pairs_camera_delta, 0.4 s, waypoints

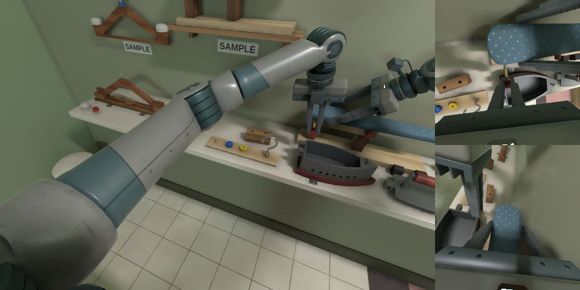R 390 -109 688, -57 24 78, 42 -74 53, 81. L 308 -49 656, 20 73 65, 89 13 -43, 15. Base. Camera 1323, 0 -76 -65

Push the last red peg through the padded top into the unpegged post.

R: position x=+1 y=+0 z=+0 grip=-10 | L: position x=+3 y=-1 z=+3 rotation rx=+0.7 ry=+0.9 rz=+0.7 grip=-15 | base forward=+0 left=+0 turn_left=+0.0
